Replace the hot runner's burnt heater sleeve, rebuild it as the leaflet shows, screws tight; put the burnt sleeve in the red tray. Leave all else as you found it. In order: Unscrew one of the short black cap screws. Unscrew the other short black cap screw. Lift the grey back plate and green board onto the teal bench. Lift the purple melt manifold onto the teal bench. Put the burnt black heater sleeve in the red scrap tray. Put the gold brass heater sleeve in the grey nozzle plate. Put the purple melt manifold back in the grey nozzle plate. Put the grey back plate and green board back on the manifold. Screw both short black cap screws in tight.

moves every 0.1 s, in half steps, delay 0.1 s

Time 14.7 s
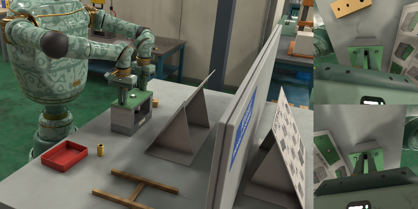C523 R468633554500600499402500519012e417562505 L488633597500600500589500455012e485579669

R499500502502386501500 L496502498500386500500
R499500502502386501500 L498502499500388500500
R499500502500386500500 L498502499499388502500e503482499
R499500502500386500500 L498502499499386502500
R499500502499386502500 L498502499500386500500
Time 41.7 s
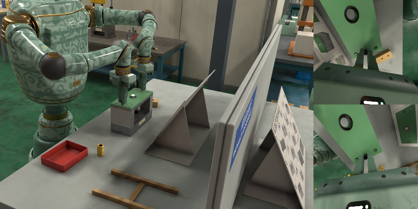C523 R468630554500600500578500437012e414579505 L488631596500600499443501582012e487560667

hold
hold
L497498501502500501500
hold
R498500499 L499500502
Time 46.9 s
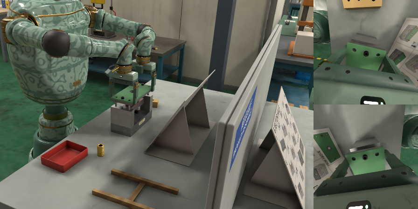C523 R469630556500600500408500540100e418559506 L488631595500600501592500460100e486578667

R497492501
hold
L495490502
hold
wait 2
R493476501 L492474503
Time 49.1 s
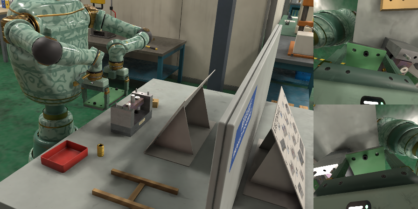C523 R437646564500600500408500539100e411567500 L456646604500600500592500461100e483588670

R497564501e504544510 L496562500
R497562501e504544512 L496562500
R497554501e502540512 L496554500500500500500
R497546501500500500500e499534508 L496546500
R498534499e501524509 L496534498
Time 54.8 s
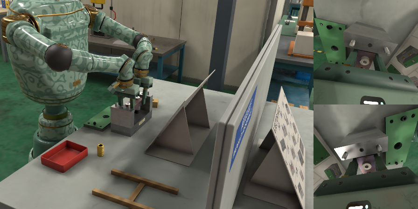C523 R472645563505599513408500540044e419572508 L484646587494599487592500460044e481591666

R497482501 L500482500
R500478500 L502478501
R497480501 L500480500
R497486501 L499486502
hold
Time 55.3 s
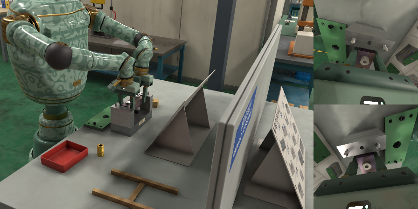C523 R472642563505599513408500540044e418570507 L484643587494599487592500460044e482589666

hold
hold
R497474501 L499474502
R495454502 L497454501
R483442504 L485442505
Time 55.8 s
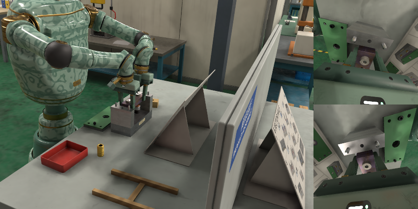C523 R472638563505599513408500540044e418567507 L484638587494599487592500460044e483586666

R468438508 L470442509
R451450514 L453456515
R436468519 L439474520e504490512
R429484520 L431488521
R429496520 L431500521
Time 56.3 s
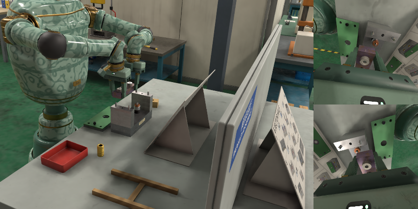C523 R456628567506599512409500540044e414559502 L469629591495599487592500460044e485581669

R429508520 L431512521
R431518521 L432522522502502501500
R443532517 L445536518
R453548513502498501500 L455552514
R468558508 L470562509
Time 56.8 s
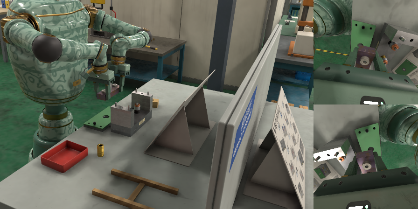C523 R441639572505599513409500541044e411565500 L454640595494599487591500459044e483587670

R480564507 L481566505e480554507
R488566504 L490568504
R492564503 L493566501
R495558502 L497556501
R496550500 L497548501
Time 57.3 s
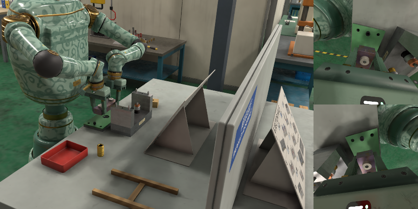C523 R439657572505599514409499541044e410578501 L452658596494599487591500459044e477601671

R497538501498498499500 L500536500500500500500
R497526501 L500524500
R497510501 L499508502
R497500501
hold
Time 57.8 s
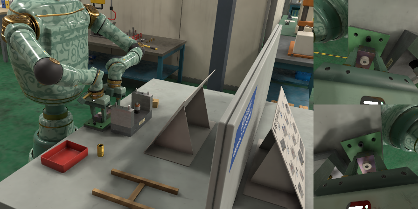C523 R439663572505599513409499541044e410583502 L452664596494599487591500459044e475604672

L500494500500500500500
R499502502498498499518 L500498500500500500518
hold
hold
hold
hold
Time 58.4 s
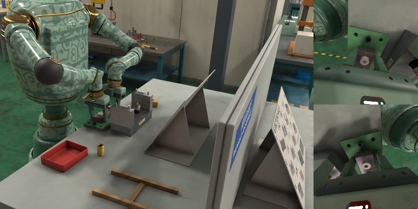C523 R439663572506599513409500541062e410583503 L452664596494599487591500459044e475604672

hold
hold
hold
R498494499 L500496500
R498474499 L499476502
R500450500500500500480 L499450502501500498484
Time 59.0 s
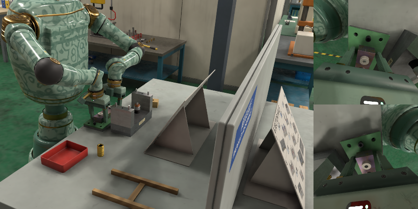C523 R439662572506599512409500541062e410581502 L452663596494599487591500459062e476603672

R501424498497500501500 L506426500503500497500
R505404493497500503500 L517410496507500499500
R514396482494500504500 L540418487510500498500
R524400469492500503500 L564440477510500498500e519448471
R537418448492498503500 L584466470510498498500e510468472
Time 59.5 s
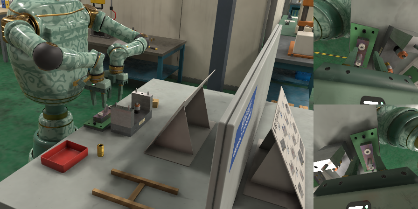C523 R442636568504600508409501541042e411562500 L461641593497600493591500459046e483588666

R550438432492498503500 L594486468509498495500e503480467
R561460422493500506500 L589500468507500494500e499492467
R563478416494500504500 L574510473506500496500
R558492423493500501500 L551520482
R549504434493500501500 L528522490502500496500
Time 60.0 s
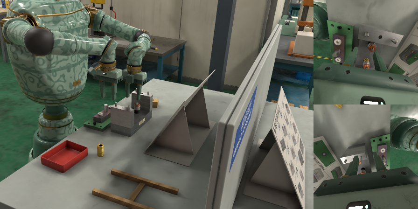C523 R456626549501600503408500540042e407556497 L481641586499600499592501460046e482586658

R533514457 L510514498
R516518477497500501500
R506514490
hold
L500500500
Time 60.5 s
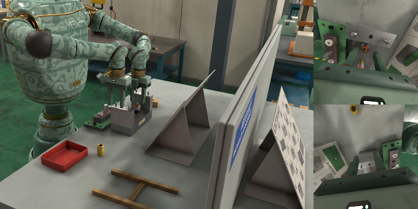C523 R463630541499600501408499539042e407559497 L483644585500600500592500460046e482587657

hold
hold
L497512501
L498524504500498500500
L498530504
L499530502500500500500
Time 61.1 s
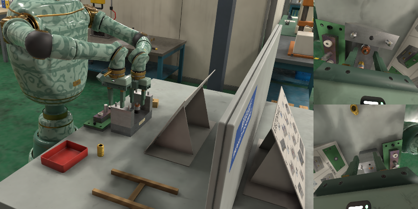C523 R463630541500600500408500540042e407558497 L484647585500600500592500461046e481589658

L498524499
L498516499
L499508502
hold
L500500500
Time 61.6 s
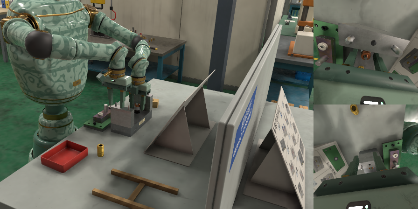C523 R463630541500600500408500540042e407558497 L483653586500600500592500460046e480592657

L498500499500500500469
hold
hold
hold
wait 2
R499480502 L499476502
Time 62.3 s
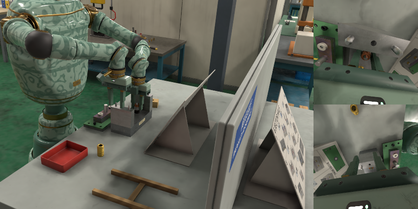C523 R463630541500600500408500540042e407558497 L483653585500600500592500460029e480592657

R499464502 L499450502
R502464512 L499430502
R508474527 L499418502
R521492552 L504406510
R530512573 L510398522
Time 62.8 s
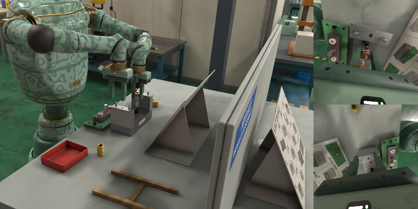C523 R466623547500600500408500540042e412554501 L483633586500600500592500461029e484580659

R533528586 L518406545
R533540586 L526422567
R534548584 L532444583e507470577
R532552583 L535464593
R531552580 L535482588
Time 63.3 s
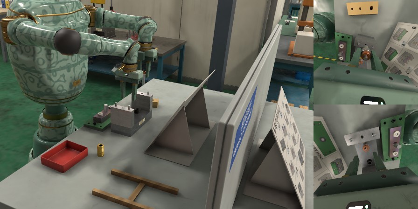C523 R476635572499600500408499540042e428561518 L492615607500600499592500461029e487568677

R528552577 L529494575
R525552565 L520508550
R519548547 L511516526
R511540526 L504512510
R504530512
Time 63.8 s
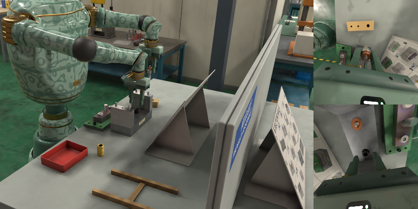C523 R481647585499600500408499540042e435571534 L496617617500600500592500461029e485570688

R500516504 L497498501
R500504500499500497500
hold
hold
hold
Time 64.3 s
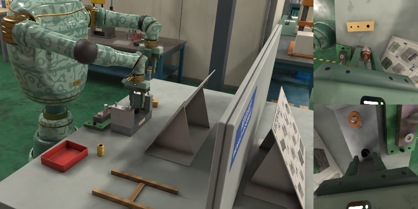C523 R481649586500600500408500540042e435573535 L496617617500600500592500461029e485570688

hold
R500514500
R502528501e500512506
R500530500
R500522500
R498510499
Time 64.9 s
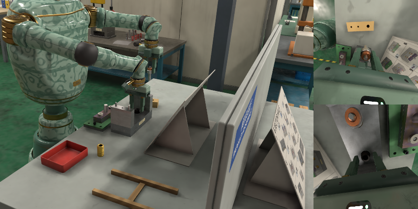C523 R482655586500600500408500540042e435576536 L496617617500600500592500461029e485570688

R498502499
hold
R499500502500500500469
hold
R498500499
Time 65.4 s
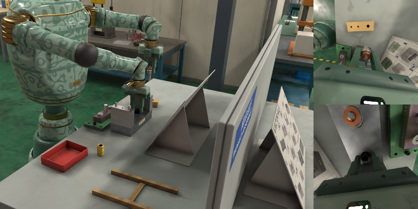C523 R482656586500600500408500540025e435576536 L496617617500600500592500461029e485570688

hold
hold
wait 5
R498478499
R498452499
R498426499
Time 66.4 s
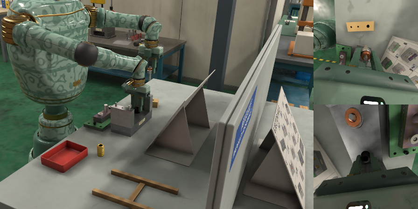C523 R482649586500600500408500540025e435573535 L496617617500600500592500461029e485570688

R499410497
R494400493
R488398486
R475408466
R460424444
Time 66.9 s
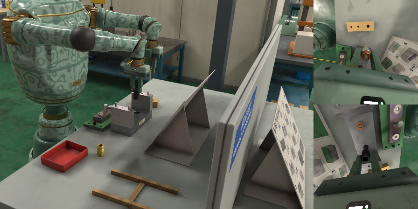C523 R479626581501600500408501540025e432557527 L496617617500600500592500461029e485570688

R446450427
R439472418
R437488413
R435496412
R435504412
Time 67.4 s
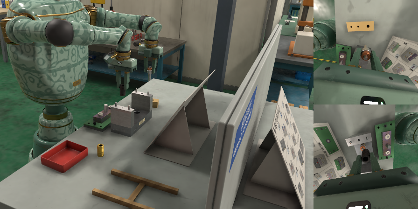C523 R461619557501600500408501540025e416551505 L496617617500600500592500461029e485570688

R435508412
R436512410
R438514411
R437516413
R436518415
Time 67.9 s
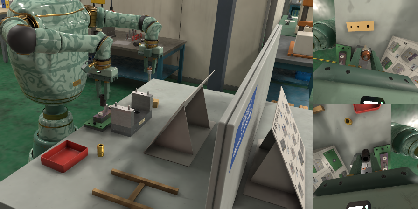C523 R446622535501600500408501540025e392555489 L496617617500600500592500461029e485570688

R434522414
R436524415
R439528414
R440532416
R442540421
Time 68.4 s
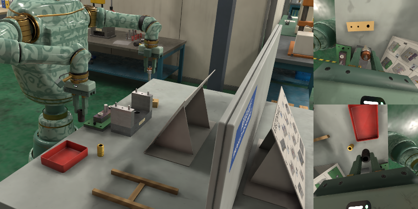C523 R429629512501600500408501539025e364561482 L496617617500600500592500461029e485570688

R447550430
R461558449499500502500
R477560471
R490550487
R497534497e509502499
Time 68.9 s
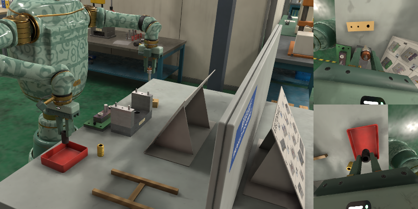C523 R421645500500600500408500540025e354566483 L496617617500600500592500461029e485570688

R498516499
hold
hold
R499498502
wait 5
R499498502
hold
hold
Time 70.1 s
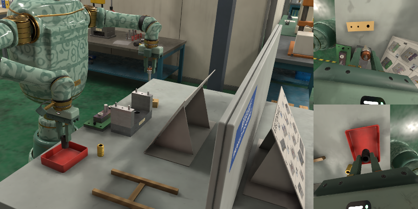C523 R421647500500600500408500540025e355566483 L496617617500600500592500461029e485570688

R500498500
R500502500
R500516500
R499530502
R499540502
R498540499
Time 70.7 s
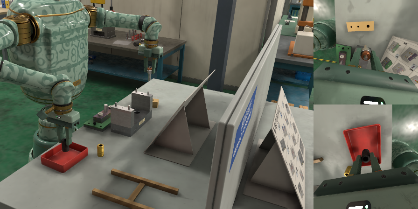C523 R421654500500600500408500540025e357567483 L496617617500600500592500461029e485570688

R498534499
R497524501
R499512502
hold
hold
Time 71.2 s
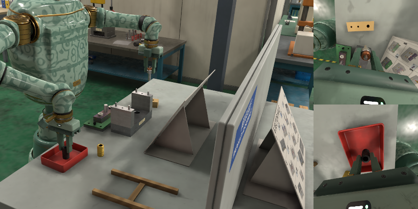C523 R421659500500600500408500540025e359569483 L496617617500600500592500461029e485570688

R500502500500500500517
hold
hold
hold
R497494501
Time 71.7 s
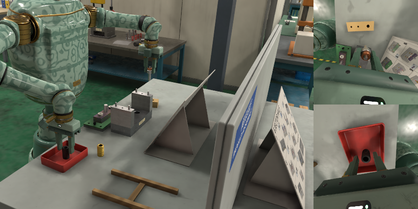C523 R421659500500600500408500540042e359569483 L496617617500600500592500461029e485570688

R497474501500502500500
R502454501500506500500
R516450504500512500500
R530456511500520500500
R554472516500528500500
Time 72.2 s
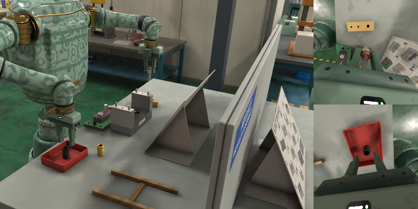C523 R424649501500600500412500548042e359567482 L496617617500600500592500461029e485570688

R574488520500534500500
R581498523500536500500
R579502524501536498500e586494512
R571506521501532498500e578496515
R560510517498526499500e562506517
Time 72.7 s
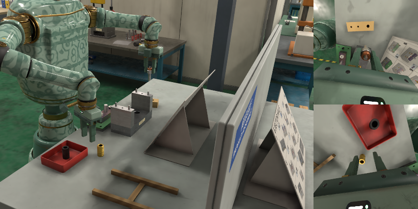C523 R445649506500600500433500574042e381566485 L496617617500600500592500461029e485570688

R540518513500518500500
R521522507501512498500
R506514502
hold
hold
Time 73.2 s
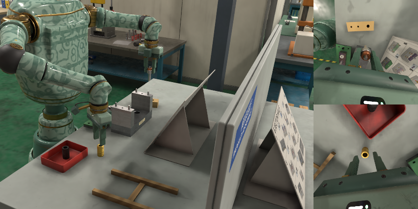C523 R451652508500600500440500580042e388569487 L496617617500600500592500461029e485570688

hold
hold
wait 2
R503518499
R507536499
R504536500
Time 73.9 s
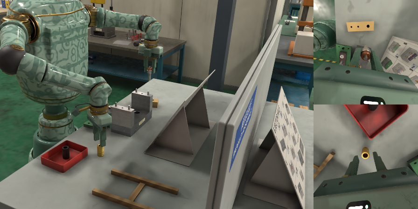C523 R452657508500600500440500580042e389571488 L496617617500600500592500461029e485570688

R500528500
R497514501
R499504502
R500500500500502500500
hold
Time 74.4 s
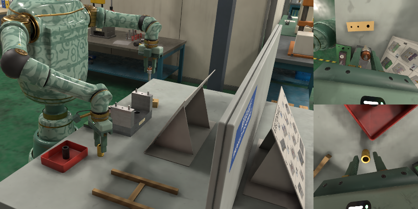C523 R452661508500600500441500581042e390573488 L496617617500600500592500461029e485570688

hold
R497498501500500500469
hold
R500500500
hold
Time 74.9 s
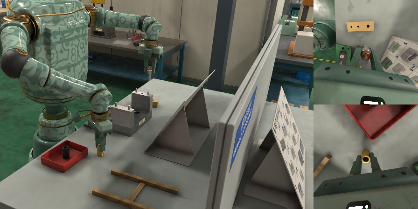C523 R452660508500600500441500581025e390573488 L496617617500600500592500461029e485570688

hold
hold
R499476502500498500500
R499450502
R501422507498494499500
R506406518500490500500
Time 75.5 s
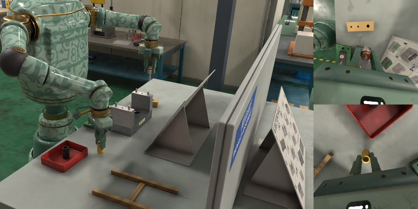C523 R452651509500600500439500579025e388568487 L496617617500600500592500461029e485570688

R511398531500488500500
R516404544500486500500e517448505
R523414559499486502500
R527426574501486503500
R533440586502486501500
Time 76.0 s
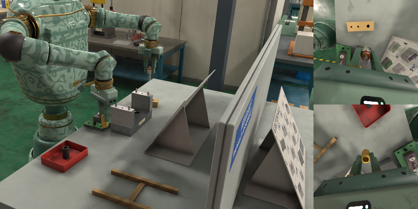C523 R456628520500600500430500572025e394556490 L496617617500600500592500461029e485570688

R537454593500486500500
R537468598500484500500
R538480601501484498500
R538490601501484498500
R538498601500486500500
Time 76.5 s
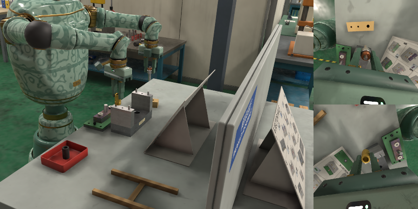C523 R467619546500600500421500561025e413551503 L496617617500600500592500461029e485570688

R538508601500486500500
R536518600501484498500
R536530595501484498500
R534544590501486498500
R528560577501488498500
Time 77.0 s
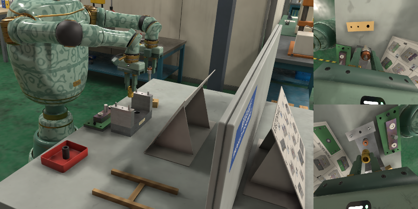C523 R478626575499600499412500548025e430556523 L496617617500600500592500461029e485570688

R523574564501488498500
R516576539501490498500
R509572521501492498500
R501556507501494498500
R498538499
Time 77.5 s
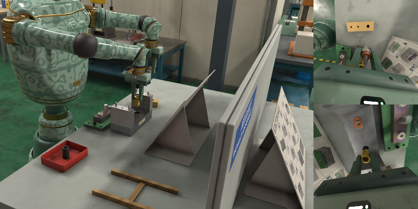C523 R482645586500600500408500540025e435570534 L496617617500600500592500461029e485570688

R499518497
hold
R498500499
hold
hold
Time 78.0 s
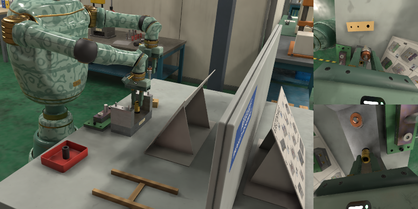C523 R482648586500600500408500540025e435572534 L496617617500600500592500461029e485570688

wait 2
R500506500
R498516499
R497516501
R500512500
R498508499
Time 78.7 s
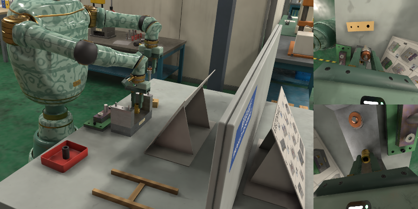C523 R482651586500600500408500540025e435574535 L496617617500600500592500461029e485570688

hold
hold
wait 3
R496498498
hold
hold
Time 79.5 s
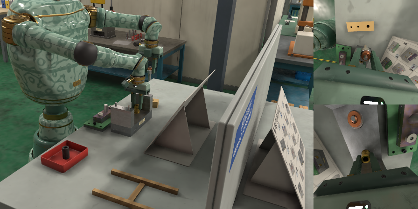C523 R482651586501600500408500540025e435574534 L496617617500600500592500461029e485570688

R498512499
R496524498
R496524498e500510506
R496518498e500506506
R496510498e500504504
